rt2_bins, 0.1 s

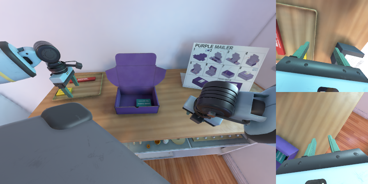R 507 -44 107, 40 -6 -91, -14 -99 0, 40. L 294 552 115, 0 0 -100, -76 -64 0, 82. Base. Head 34 46. Camera 193 45 475, 57 39 -72, 56 -83 0

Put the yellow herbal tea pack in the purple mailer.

0 128 128 128 128 128 128 161 126 151 127 127 128 130 64 128 128 128 128 128
